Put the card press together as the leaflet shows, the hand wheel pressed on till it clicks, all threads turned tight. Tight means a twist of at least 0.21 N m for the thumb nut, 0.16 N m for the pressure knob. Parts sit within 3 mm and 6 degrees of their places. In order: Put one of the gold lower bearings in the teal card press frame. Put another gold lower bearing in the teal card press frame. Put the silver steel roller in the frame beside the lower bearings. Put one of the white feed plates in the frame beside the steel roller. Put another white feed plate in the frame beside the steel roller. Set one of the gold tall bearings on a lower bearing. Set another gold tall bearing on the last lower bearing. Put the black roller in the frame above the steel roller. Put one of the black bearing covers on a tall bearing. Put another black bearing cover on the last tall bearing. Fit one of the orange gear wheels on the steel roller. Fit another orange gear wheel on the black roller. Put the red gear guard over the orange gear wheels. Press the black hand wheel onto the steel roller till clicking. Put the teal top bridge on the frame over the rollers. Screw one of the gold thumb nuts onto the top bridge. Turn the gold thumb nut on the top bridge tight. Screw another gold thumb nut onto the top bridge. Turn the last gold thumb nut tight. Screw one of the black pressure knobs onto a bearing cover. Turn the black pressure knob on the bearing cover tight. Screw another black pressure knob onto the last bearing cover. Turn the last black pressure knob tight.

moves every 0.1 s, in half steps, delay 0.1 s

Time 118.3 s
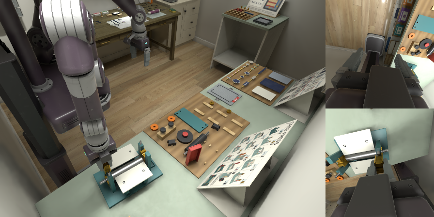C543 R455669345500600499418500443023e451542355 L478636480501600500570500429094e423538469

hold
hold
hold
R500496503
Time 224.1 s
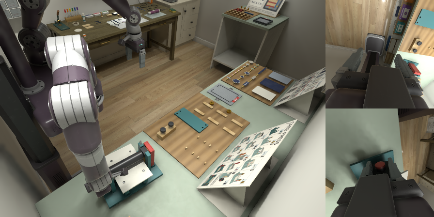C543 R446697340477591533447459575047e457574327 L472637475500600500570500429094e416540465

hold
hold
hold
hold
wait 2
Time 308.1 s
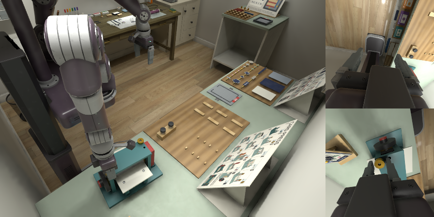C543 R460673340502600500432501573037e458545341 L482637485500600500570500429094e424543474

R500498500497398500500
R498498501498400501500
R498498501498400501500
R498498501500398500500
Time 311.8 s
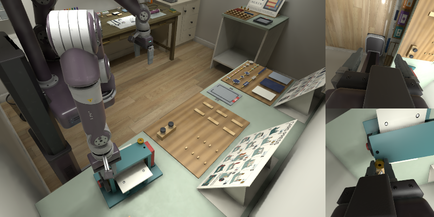C543 R459673340501600500593499537026e456546350 L482636485500600500570500429094e424543474

R500498507500600497500
R502498506502602499500
R502498506502602499500
R505498506500602497500
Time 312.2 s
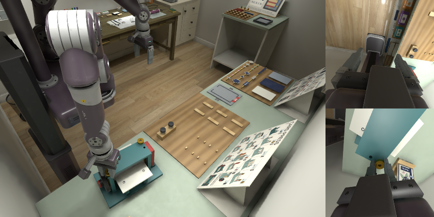C543 R459673339501600499587499451025e456546350 L482636485501600500570500429094e424543474

R505498506502602496500
R506498505502600496500
R506498505502602496500
R507498507500600497500
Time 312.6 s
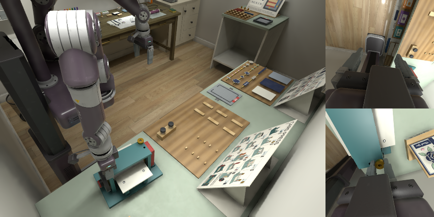C543 R459673340501600500525499403025e456546349 L482636485501600500570500429094e424543474

R509498506500602497500
R509498506502600496500
R511498505501602494500
R510498503499602496500
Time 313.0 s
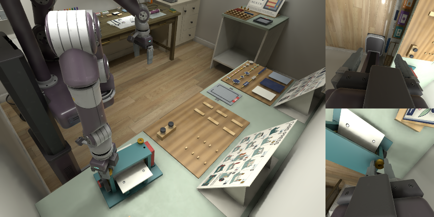C543 R458673340500600500458500409025e456546349 L481636485501600500570500429094e424543474

R510500503499602496500
R510500503499600496500
R508500501499602498500
R508500501499602498500
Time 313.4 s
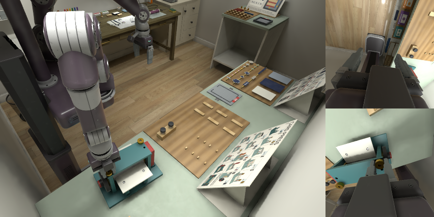C543 R459673340501600500406501466025e457546346 L481636485501600500570500429094e424543474

R508500501499602498500
R506500501499602498500
R506500501500594497512
R504500502500556497500
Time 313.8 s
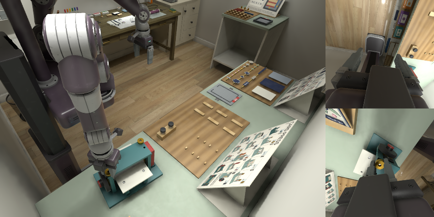C543 R459673340501600500414501551037e458546343 L482636485500600500570500429094e424543474

R501500504500512500500
R498498504500460500500
R497498502499416498500
R497498500497400500500e496500505
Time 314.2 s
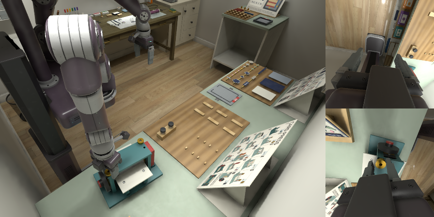C543 R460673340502600500407501538037e458546343 L482637485500600500570500429094e424543474

R498498501497398500500
R500498503498398501500
R498498501498398501500
R498498501498398501500
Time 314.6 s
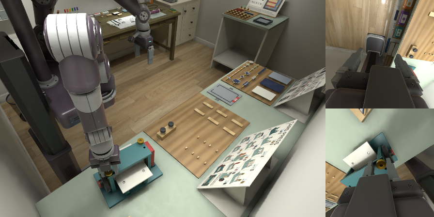C543 R460673340502600499412501452037e457546346 L482637485500600500570500429094e424543474

R498498501498400501500
R498496501498400501500
R497496500498398501500
R498498497498400501500
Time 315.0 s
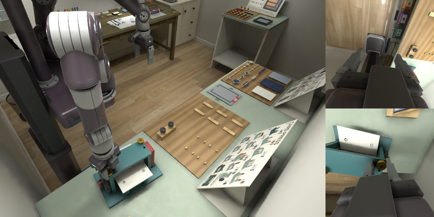C543 R460673340502600499463500407037e456546348 L482637485500600500570500429094e424543474

R497500500498400501500
R498498501498402501500
R498496501498400501500
R497498500498400501500
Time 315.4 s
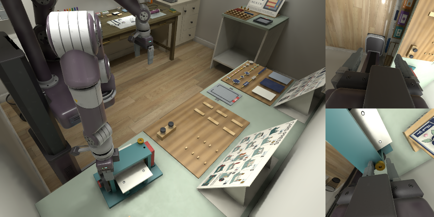C543 R460673340502600499540499408037e456546349 L482637485500600500570500429094e424543474

R497498500498400501500
R498498501498402501500
R498498501498400501500
R499498498498400501500
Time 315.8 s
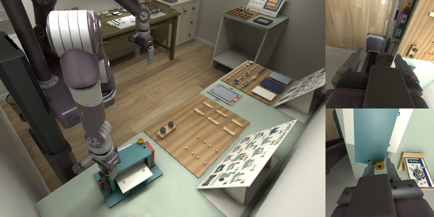C543 R460673340502600500596498473037e456546350 L482637485500600500570500429094e424543474

R499498498498400501500
R498500501498400501500
R498498501498400501500
R500498500498400501500
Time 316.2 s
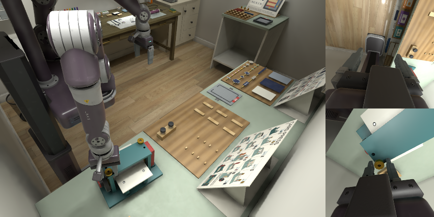C543 R460673340502600500591499540037e456546350 L482637485500600500570500429094e424543474

R500498500498402501500
R500498500498400501500
R500498500498400501500
R500498500498402501500
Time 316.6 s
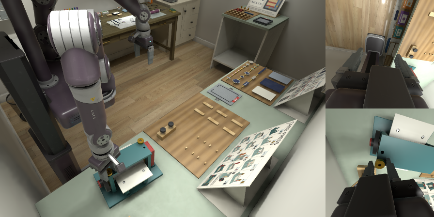C543 R460673340502600500536500593037e456546350 L482637485500600500570500429094e424543474

R498498501498408501500
R498500501498444501500
R498500501500482500500
R498498501
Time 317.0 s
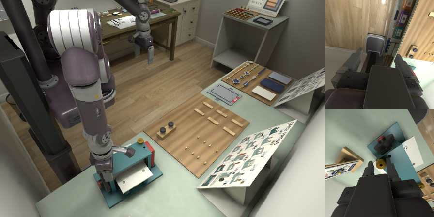C543 R460673340502600499483501598037e456547351 L482637485500600500570500429094e424543474

hold
R498498501500502500463
hold
R500498503500508500500
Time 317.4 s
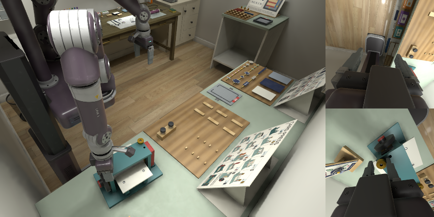C543 R460673341502600501483500599027e456547351 L482637485500600500570500429094e424543474

R498498494499544498500
R498498494499584498500
R498498497500602500500
R498498497500604497500
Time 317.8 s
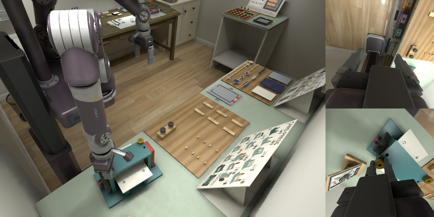C543 R460673340502600500525500597026e456546350 L482637485500600500570500429094e424543474

R497498500500604497500
R498498501499604498500
R497496502502604499500
R498496504502604499500
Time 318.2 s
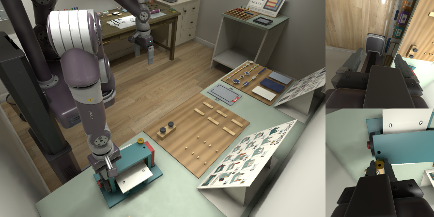C543 R460673340502600499587499549026e456546350 L482636485500600500570500429094e424543474

R501496504502604499500
R502496506500604497500
R502496506500604497500
R504496505502604499500
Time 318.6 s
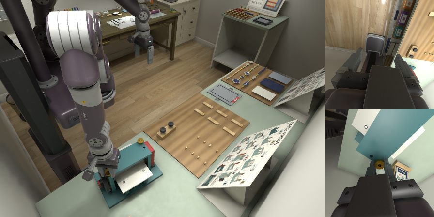C543 R459673340502600499596498471025e456546350 L482636485501600500570500429094e424543474

R504496505502602499500
R505496506500602497500
R506496505502604496500
R506496505502604496500
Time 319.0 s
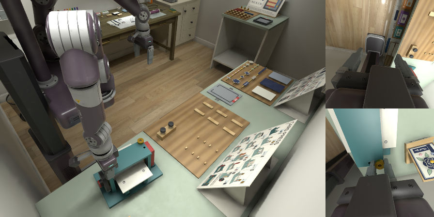C543 R459673340501600499545499411025e456546349 L482636485501600500570500429094e424543474

R506496505500602497500
R508496504500602497500
R508496504500602497500
R508496504499602496500
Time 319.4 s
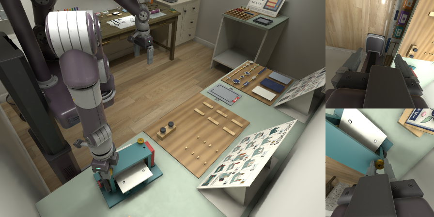C543 R459673340500600500468500405025e456546349 L481636485501600500570500429094e424543474

R508496504499602496500
R508496504500602497500
R508496504500604497500
R507496503499602498500
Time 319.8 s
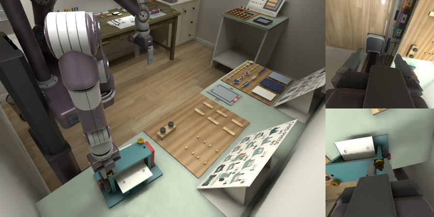C543 R459673340501600500406501466025e457546345 L481636485501600500570500429094e424543474

R507496503499602498500
R507496503499594498512
R507496503499558498500
R504496505499512498500
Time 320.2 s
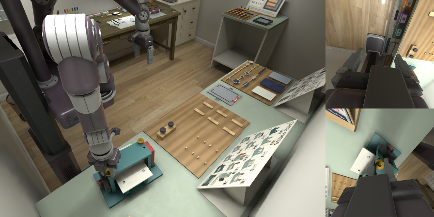C543 R460673340501600499405501530037e458545343 L482636485500600500570500429094e424543474

R498498504499458498500
R495498504500416500500
R497498502500402500500
R498498501498398501500e499500506
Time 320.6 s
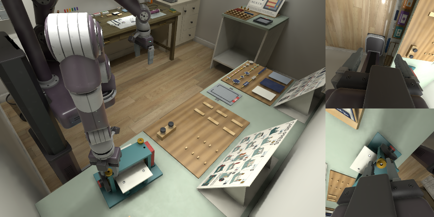C543 R460673340502600500402502479037e457545344 L482637485500600500570500429094e424543474

R498498501498398501500
R500498500498398501500
R497498500498400501500
R497498500498398501500
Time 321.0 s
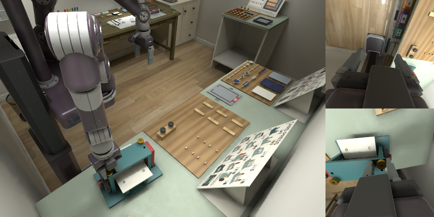C543 R460673340501600499438500422037e457546347 L482637485500600500570500429094e424543474

R498498501498398501500
R498498501498400501500
R497496500498400501500
R497498500498400501500
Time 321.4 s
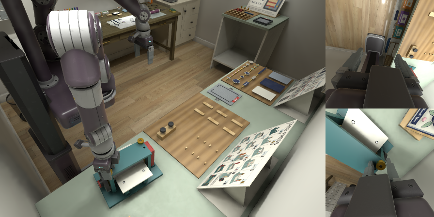C543 R460673340501600499512499401037e456546349 L482637485500600500570500429094e424543474

R497498500498400501500
R497498500498400501500
R498498501498400501500
R500498500498402501500
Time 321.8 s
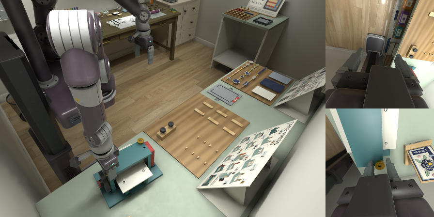C543 R460673340502600499579498438037e456546350 L482637485500600500570500429094e424543474

R499498498498400501500
R497498500498400501500
R498498501498400501500
R500498500498402501500
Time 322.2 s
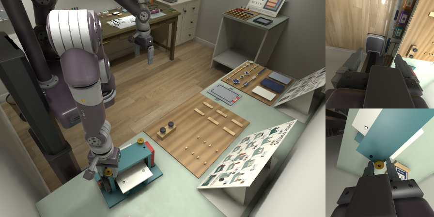C543 R460673340502600499599498512037e456546350 L482637485500600500570500429094e424543474

R500498500498400501500
R498498501498400501500
R498498501500400503500
R500498500500402503500
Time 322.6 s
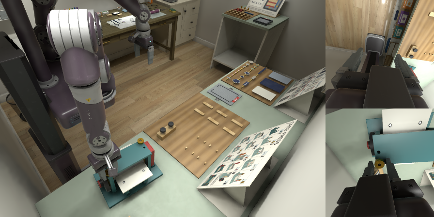C543 R460673340502600499562499579037e456546350 L482637485500600500570500429094e424543474

R500498500498400501500
R500498500498398501500
R498498501498402501500
R498500501498410501500
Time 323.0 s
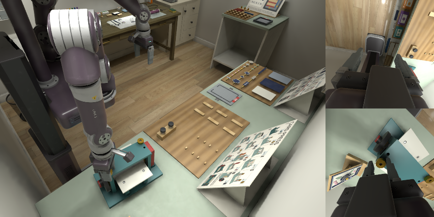C543 R460673340502600499488501599037e456546351 L482637485500600500570500429094e424543474

R500500500498444501500
R498498501500482500500
R498498501
hold
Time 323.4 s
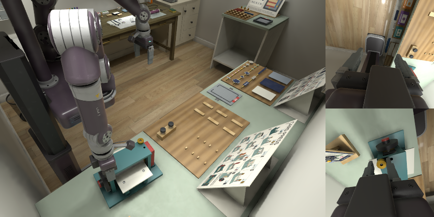C543 R460673340502600499454501589037e456546351 L482637485500600500570500429094e424543474

R498498501500500500463
hold
R501498492497508500500
R500498493499546498500
